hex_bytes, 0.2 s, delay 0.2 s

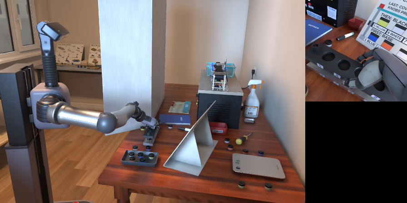R 5 618 1376, 11 85 52, 98 0 -20, 32, tips 13 8 104, 13 68 105, 5 38 53, -8 36 47. Base. Camera 676, 0 32 95, 100 -1 0

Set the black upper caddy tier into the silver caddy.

7DF800834800800800CAE800800800800800800800800800800800800800800800
